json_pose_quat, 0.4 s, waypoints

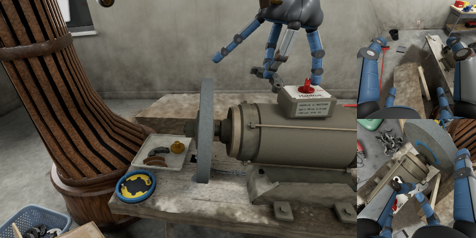R 539 -547 357, -24 10 -97, 40 92 -1, 9, tips 0 -15 178, 130 0 171, -5 13 177, -118 -4 176. L 641 195 726, 66 -56 -50, -13 -74 66, 195, tips 0 110 179, 110 0 179, 0 -110 179, -110 0 179. Base. Camera 209 -988 526, 17 85 -49, 96 -25 -10
{"right": {"position": [0.539, -0.547, 0.357], "rotation": [0.128, -0.204, -0.970, -0.024], "gripper": 0.009, "thumb": [0.000, -0.015, 0.178], "index": [0.130, 0.000, 0.171], "middle": [-0.005, 0.013, 0.177], "ring": [-0.118, -0.004, 0.176]}, "left": {"position": [0.641, 0.195, 0.726], "rotation": [0.354, 0.862, 0.070, 0.355], "gripper": 0.195, "thumb": [0.000, 0.110, 0.179], "index": [0.110, 0.000, 0.179], "middle": [0.000, -0.110, 0.179], "ring": [-0.110, 0.000, 0.179]}, "base": [0.000, 0.000, 0.000]}

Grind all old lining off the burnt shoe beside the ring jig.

{"right": {"position": [0.538, -0.544, 0.386], "rotation": [0.129, -0.193, -0.972, -0.026], "gripper": 0.000, "thumb": [0.001, 0.004, 0.165], "middle": [-0.003, -0.001, 0.169], "ring": [-0.116, 0.000, 0.177]}, "left": {"position": [0.641, 0.196, 0.726]}, "base": [0.000, 0.000, 0.001]}
